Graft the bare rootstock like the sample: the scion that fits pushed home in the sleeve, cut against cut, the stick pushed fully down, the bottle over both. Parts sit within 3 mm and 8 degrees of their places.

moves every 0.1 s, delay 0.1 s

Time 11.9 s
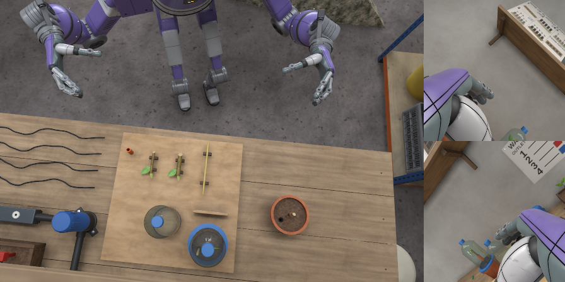C575 R420682345593513465465496406096t515488623i521606624m504606625r487607622e391746418 L562686339419499441442525578096t515512623i521394624m504394625r487393622e575750436

hold
B500501499
B501504497
B502508495
B503513492
B504517490
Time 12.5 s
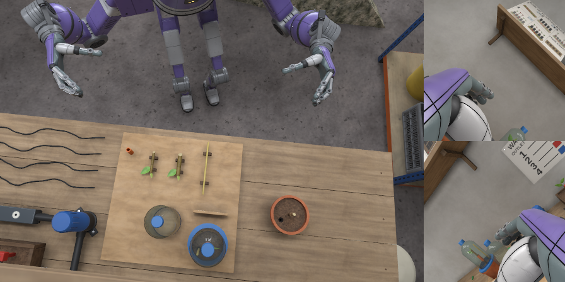C575 R421682346592513464464496407096t515488623i521606624m504606625r487607622e393746419 L563686339419499441443525578096t515512623i521394624m504394625r487393622e577750435

B506520487
B507523485
B507527482
B508530481
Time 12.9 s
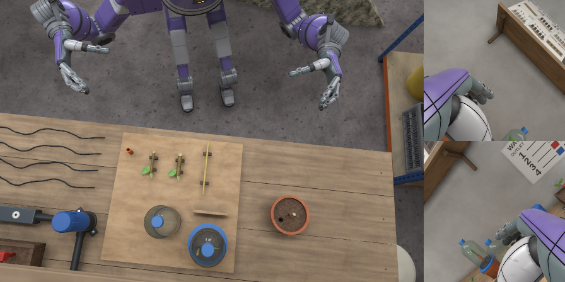C575 R425682348591513460461496408096t515488623i521606624m504606625r487607622e400746422 L567686335417499444446525580096t515512623i521394624m504394625r487393622e585750431

B509532479
B509535477
B509536477
B510537476
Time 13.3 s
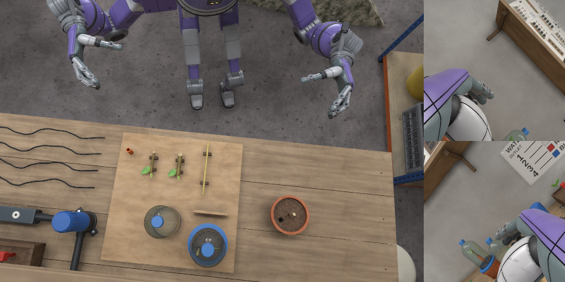C575 R433682351588513455455496411096t515488623i521606624m504606625r487607622e413746426 L574686330414499450451525584096t515512623i521394624m504394625r487393622e597750425

B511539475
B511539475
B511539474
B511539474
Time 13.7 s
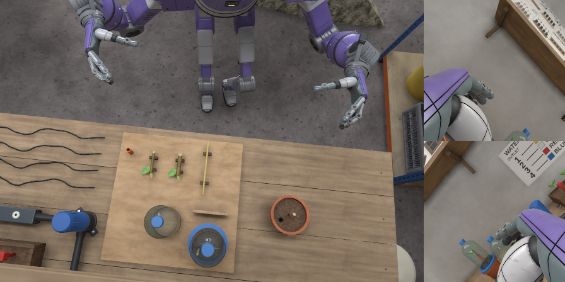C575 R443682354585513449449496414096t515488623i521606624m504606625r487607622e428746431 L582686323410499456457525587096t515512623i521394624m504394625r487393622e612750416

B511538475
B510536477
B509534478
B508532479
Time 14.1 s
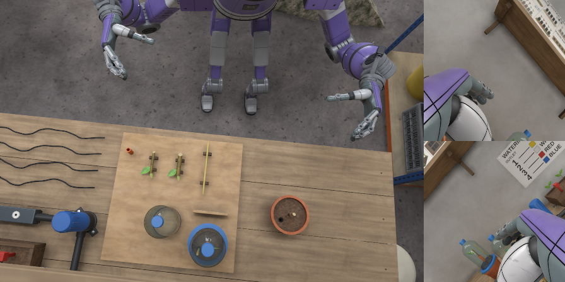C575 R453682357581513443443496418096t515488623i521606624m504606625r487607622e443746434 L589687315407498463464525590096t515512623i521394624m504394625r487393622e626750406

B508530480
B507527483
B506523485
B505519488
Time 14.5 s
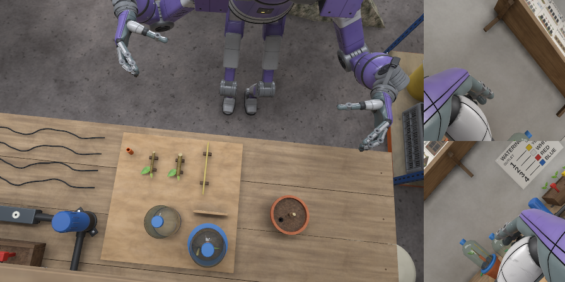C575 R461682358577513438438496422096t515488623i521606624m504606625r487607622e456746436 L594687309405498468469525592096t515512623i521394624m504394625r487393622e636750397

B505516490
B504513492
B502508494
B500504497
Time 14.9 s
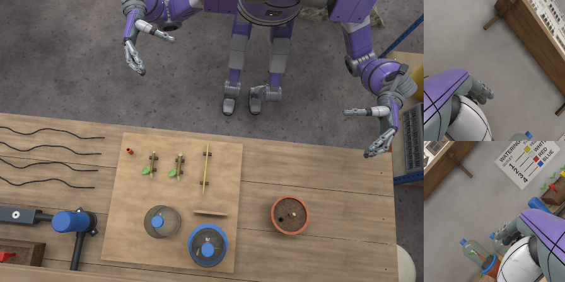C575 R465682359575513435435496424096t515488623i521606624m504606625r487607622e463746437 L597687305404498471472525593096t515512623i521394624m504394625r487393622e642750392

hold
hold
hold
hold
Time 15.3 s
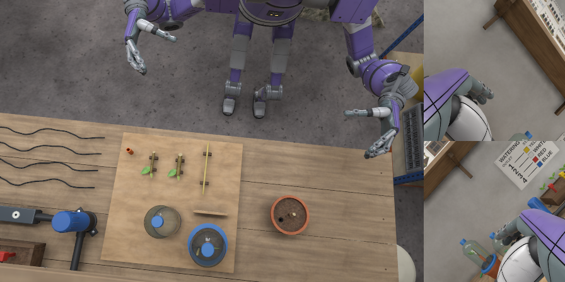C575 R466682359575513435435496424096t515488623i521606624m504606625r487607622e464746437 L597686305404498472472525593096t515512623i521394624m504394625r487393622e643750391

Lm500503500
Li498500500m500520498r500513502
Li496500500m500547483r501546492
Li495500500m502556459r502562468
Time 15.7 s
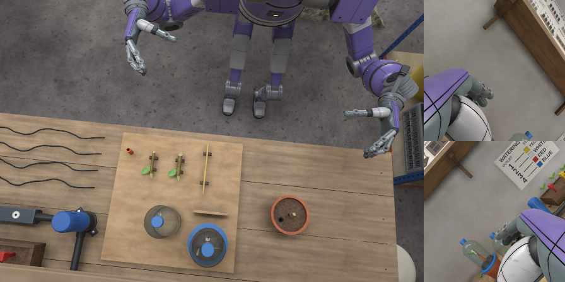C575 R466682359575513435435496424096t515488623i521606624m504606625r487607622e464746437 L597686305404498472472525593096t515512623i520394624m504406625r487400623e643750391

Li496500500m502541454r502551450
Lm502517466r502524456
hold
Lm500501495
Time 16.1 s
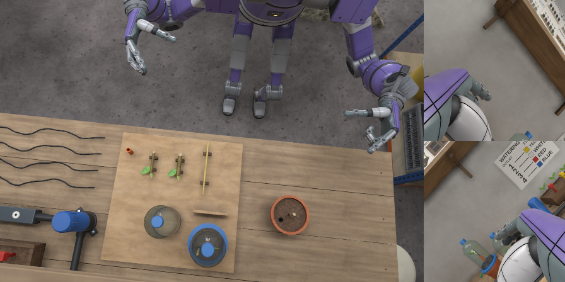C575 R466682359575513435435496424096t515488623i521606624m504606625r487607622e464746437 L597686305404498472472525593072t515512623i516395624m506456577r490461574e643750391

Lr500499495
Rm500497500 Lr500499496
Ri498500500m500480498r500487501
Ri496500500m501453483r500460494
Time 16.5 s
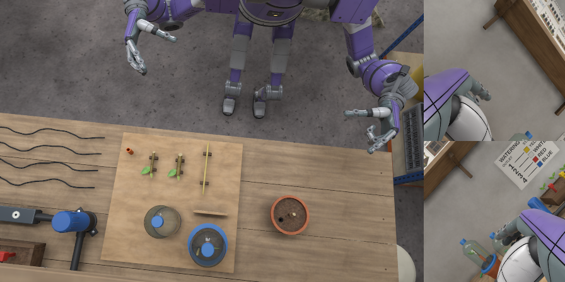C575 R466682359575513435435496424096t515488623i521606624m504605625r487606622e464746437 L597686305404498472472525593072t515512623i515395624m506457574r490460567e643750391

Ri495500500m502443459r502439468
Ri496500500m502459454r503448451
Rm501483466r503474452
hold
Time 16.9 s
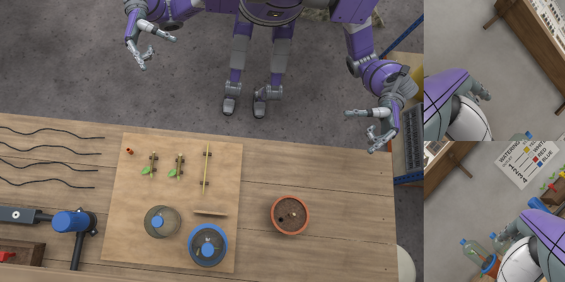C575 R466682359575513435435496424072t515488623i516605624m506545583r490542584e464746437 L597686305404498472472525593072t515512623i515395624m506457574r490460566e643750391

Rm500500495r500500490
Rt500501500i500495501r500500497 Lt500499500i500505501
R497502498501502500500t500506501i500489501 L501501498501499500500t500494502i500511502
R492505494502504500500t500512502i500484499 L503503496502497499500t500489501i500516498
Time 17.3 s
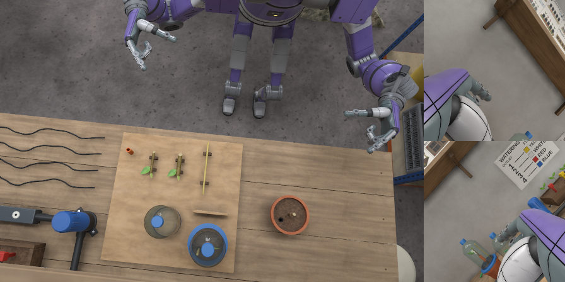C575 R466682359575513435435496424069t515489623i515602625m506544574r490540567e464746437 L597686305404499472472525593069t515511623i515398625m506457574r490460566e643750391

R483511488504508501500t500514500i500486494 L505507492504493497500t500486501i500514495
R474516483506513501500t500513495i500487486 L507510487507490496500t500488498i500512488
R470520479507516501500t500511491i501488484 L508512484509488495500t500491494i501511485
R469522475508517501500t500512484i501490489 L508512483510486495500t500490487i501510488
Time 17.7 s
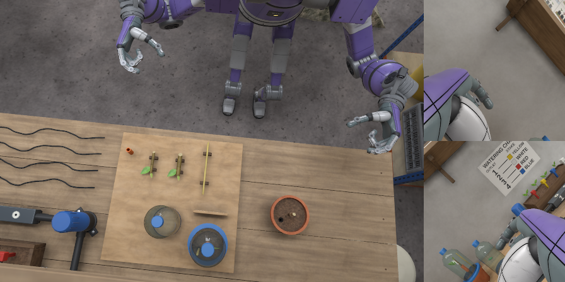C575 R457688353565518426425500434043t515505622i516582615m506544574r490540566e463745438 L600690300408505462463519591044t515496624i516417617m506457574r490460566e643750391

R471523472509517502500t501510486i501490495 L507512484510486495500t500489484i501510493
R473524471509518502500t501512490i500497499 L507512485510486495500t501490487i501510498
R476525470508519501500t501509497i500497500 L506511487510486494500t501488493i500505500
R480525469508519501500t500508498i501492498m500499499r500500498e495500483 L504511488510485494500t501490498i500505500
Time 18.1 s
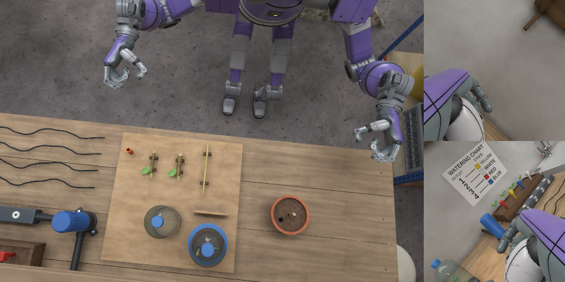C575 R444698341545530416411506455024t517519607i517572608m506544574r490540566e461743438 L603696293418518446446510584025t516483607i517430607m506457574r490460566e640750386

R485525469508518502500t500501500i500497500m500499500r500500499e496500478 L503511490510485495500t501492500i500501500
R489525469509518502500t500501500r500500501 L502511492510486495500t500496498i501507497m500500499r500500498
R494525471509518501500m500500501r500500501 L501510495510486494500t500503500i500502500m500499500r500500499
R498525474508518501500t500503499i500496499m500501500 L501511498510486494500t500499500
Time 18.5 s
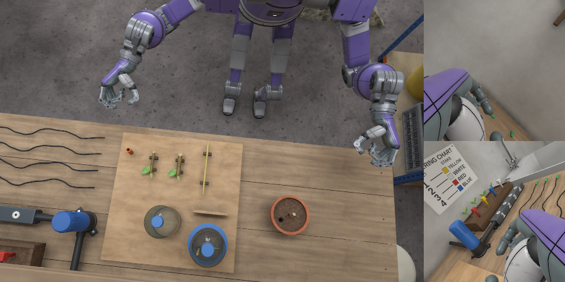C575 R437709328522541411402508480018t517523607i517569607m506543574r490540566e459743430 L605701289433533434430503572013t517474606i518434606m506457574r490460565e636749380

R502524479508518502500t500499500i500501500 L501511501510486495500t501498501r500500501
R505522484508518502500t500501500i500501500 L501510504510486495500
R507521489509518502500 L501510507510486494500t500494498i501507498m500500499r500500499
R507520494509517501500t500501500 L501510508509487495500t500501500i500501500m501500500r500500499
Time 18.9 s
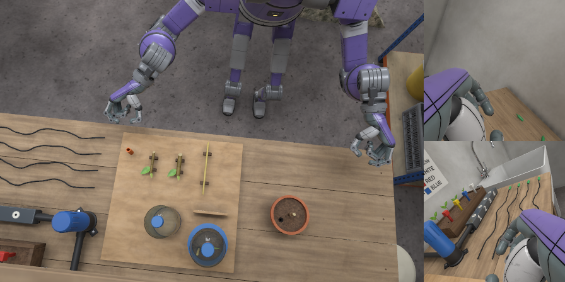C575 R437720320498551414400506507018t517524606i517569607m506544574r490540566e459743418 L606706289451548427417500556013t518473607i517434608m506456574r490460566e632747374

R507519499508517501500 L501507507507490496500t499500500m500500501r500500501
R507517503508517502500 L501505505505494497500t500501501m500500501r500500501
R504519502507515502500e508502484 L501503503503497498500
R501523497506512501500e507502488
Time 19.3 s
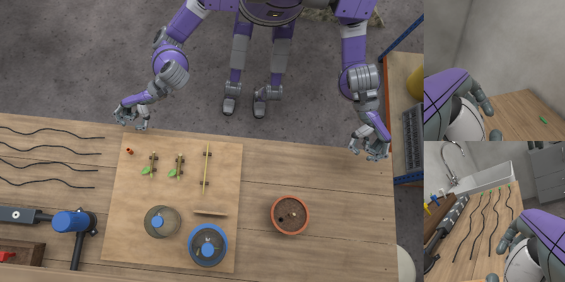C575 R439728320476561424405502532017t517525606i517570607m506544574r490540566e463745408 L608709292463557426411500545011t517472606i517435608m506456574r490460566e629746370

R496527489504507500500e507503491
R492529481502503500500e507503493
R492526481
R494518487
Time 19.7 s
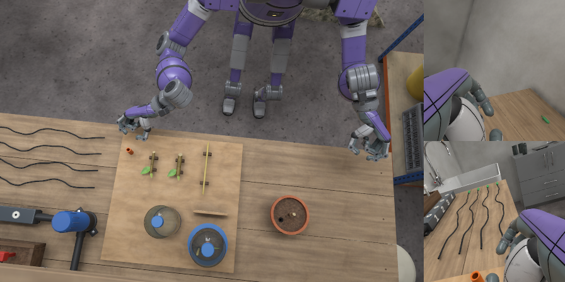C575 R436740315469564430409500541017t517525606i517570607m506544574r490540566e466746403 L608709292464557426410501544011t517471607i517435608m506456574r490460566e629746370

R497509493 L500500500
hold
R500500500
hold
hold
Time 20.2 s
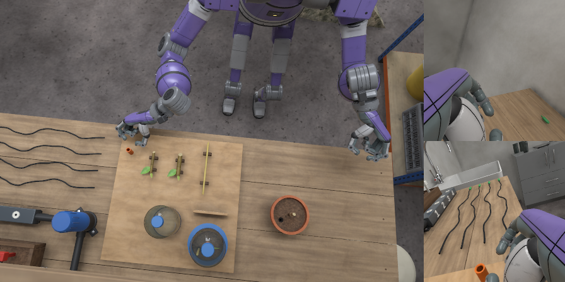C575 R435743312469564430409500540017t517525606i517570607m506544574r490540566e467747402 L608709292464557426410501544011t517471607i517435608m506456574r490460566e629746370

R499501498
R499503496
R498507493
R496510490
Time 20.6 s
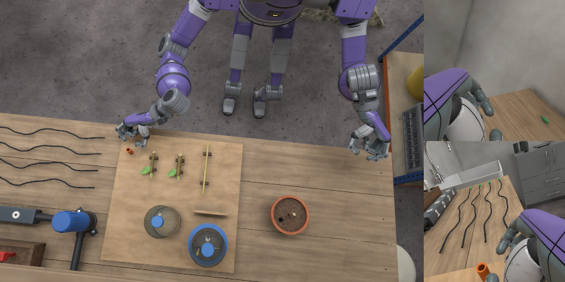C575 R435744311469564430409500540017t517525606i517570607m506544574r490540566e468747402 L608709292464557426410501544011t517471607i517435608m506456574r490460566e629746370

R495510488
R496510489500500499500
R497507492
R498504496
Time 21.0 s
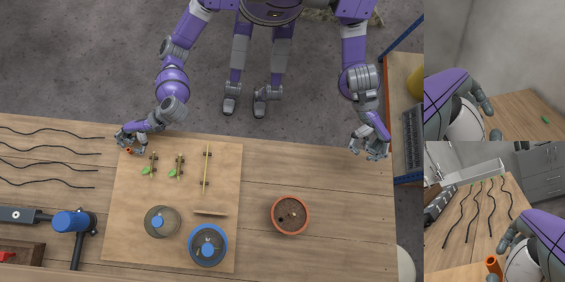C575 R433748306469564430409500541017t517525606i517570607m506544574r490540566e469747400 L608709292464557426410501544011t517471607i517435608m506456574r490460566e629746370

R499502498
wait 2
Rt501501500i500499500
Rt501505500i500495500
hold
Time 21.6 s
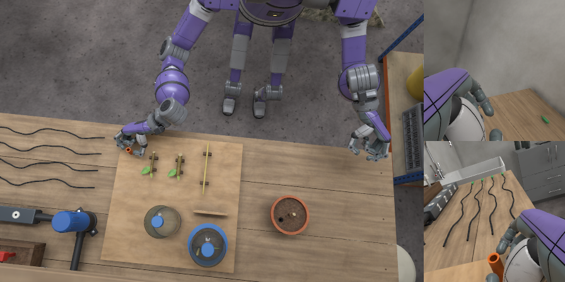C575 R433749306469564430409500540017t517525606i517570607m506544574r490540566e469746399 L608709292464557426410500544011t517471607i517435608m506456574r490460566e629746370

Ri500495500
Ri501495500
Rt500501500i501495500
Rt500501500i501495500
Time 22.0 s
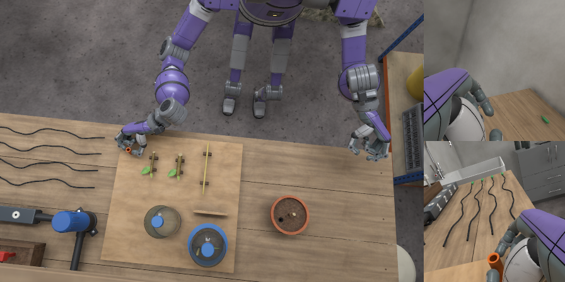C575 R433749306469564430409500540009t518530606i518564608m506544574r490540566e469746399 L608709292464557426410500544011t517471607i517435608m506456574r490460566e629746370

Rt500503500i500495500
Rt500503500i500495500
Rt500504500i500495500
Rt500501499i500498499
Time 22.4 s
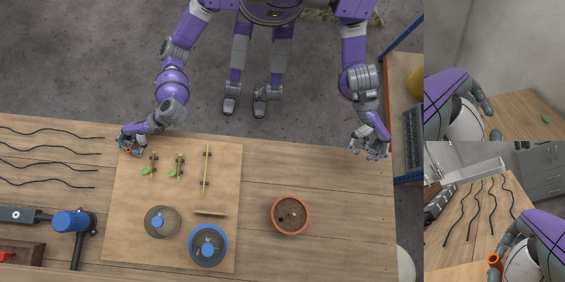C575 R433749306469564430409500540005t518532607i518559608m506544574r490540566e469746399 L608709292464557426410500544011t517471607i517435608m506456574r490460566e629746370

Rt501503497i501497497m500500498r500500498
Rt500505497i501495496m500500497r500500497
Rm500500497
Rt500505498i501493497m500500497r500500497
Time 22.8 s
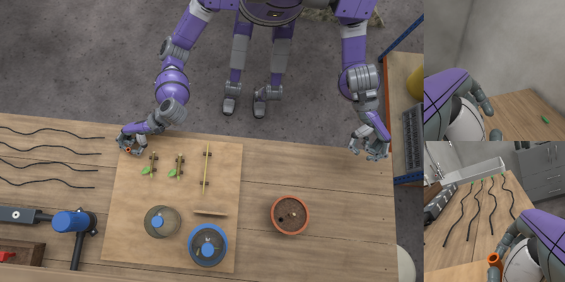C575 R433749306469564430409500540003t518533606i518559608m506544572r490540564e469746399 L608709292464557426410500544011t517471607i517435608m506456574r490460566e629746370

Rm500500497r500500497
Rm500500497
Rm500500497r500500497
R500497500
R500493500m500500497r500501497
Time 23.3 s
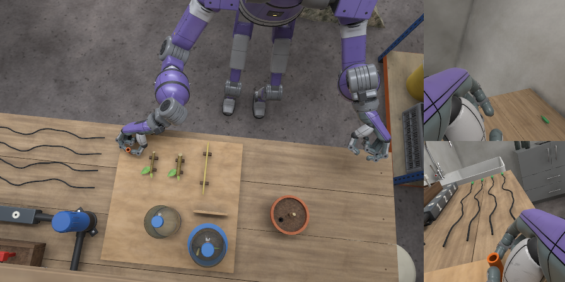C575 R433749306469564430409500540003t518533606i518559608m506544568r490540560e469746399 L608709292464557426410501544011t517471607i517435608m506456574r490460566e629746370

R503487499e496495495
R508481497500498500500m500500497r500501498
R517478493500495500500
R527478489500493500500m500501498r500501499
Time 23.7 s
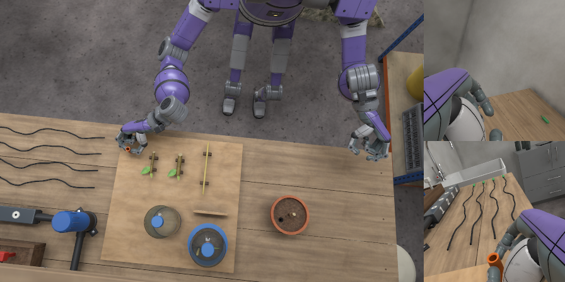C575 R434744305470564430408500540003t518533606i518559608m506544565r490541557e468745397 L607709292464557426410501544011t517471607i517435608m506456574r490460566e629746370

R536481485500490500500
R543484482500488500500e508498485
R546486481500487500500e509497484
R547486481500486500500e512498483
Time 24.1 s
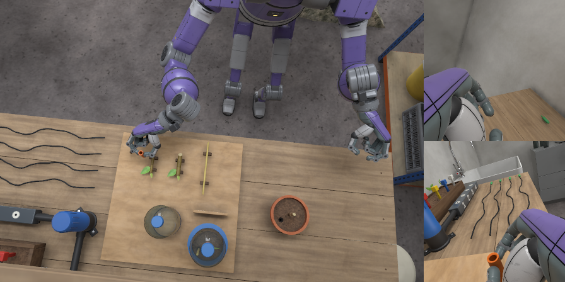C575 R449736299480564426404500527004t518533606i518559608m506545563r490542556e471744391 L608709292464557426410501544011t517471607i517435608m506456574r490460566e629746370

R547486481500486500500e514498482
R546487481500487500500e514496482
R547486480500486500500e515495481
R546486480500486500500e516494481
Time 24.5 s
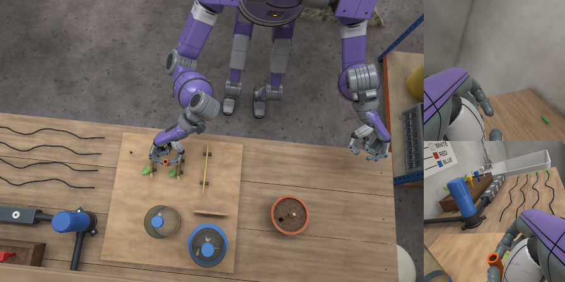C575 R470730291494565424400500507004t518533606i518559608m506545563r490542556e477743383 L608709292464557426410501544011t517471607i517435608m506456574r490460566e629746370

R548486480500486499500e517494480
R548486480500486499500e517492480
R547487481500487500500e517492481
R547486480499487500500e519490481
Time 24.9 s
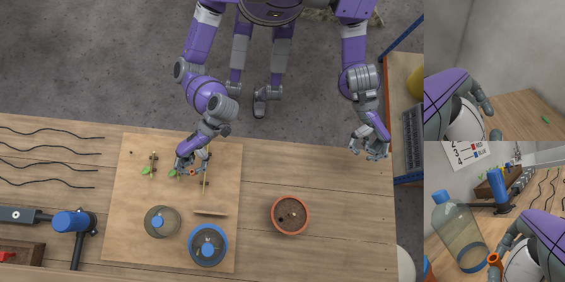C575 R490724282510565424401500487004t518533606i518559608m506545563r490542556e484740375 L608709292464557426410501544011t517471607i517435608m506456574r490460566e629746370

R546486480499486500500e519490482
R547485480500486500500e516486481
R548486481500486500500e506479479
R547486480500486499500e501473478
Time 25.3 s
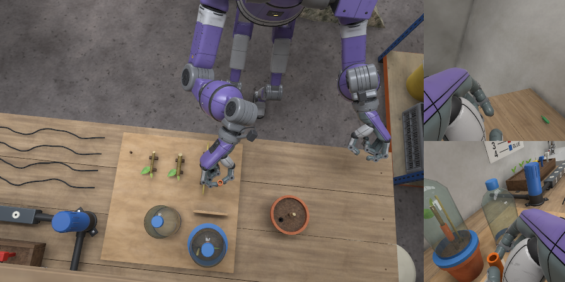C575 R511718273524565428405500468004t518533606i518559608m506545563r490542556e492735366 L608709292464557426410501544011t517471607i517435608m506456574r490460566e629746370

R545488480500487499500e501471479
R545489481500487500500e507474481
R545492481500487500500e515481485
R544495481500487499500e521486488
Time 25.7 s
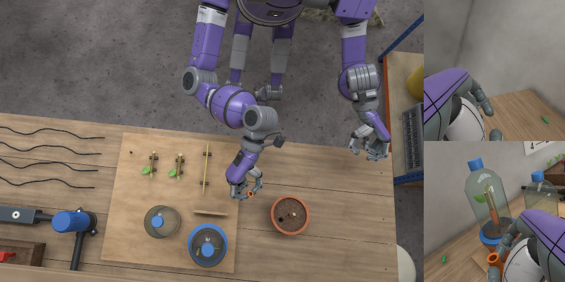C575 R531713265537565434413500451004t518533606i518559608m506545563r490542556e493723357 L607709292464557426410501544011t517471607i517435608m506456574r490460566e629746370

R542499481500487499500i502492496r500501499e522488490
R541502482500488500500e522490492
R537504484499489500500e521491494
R534503485499490499500e519490495
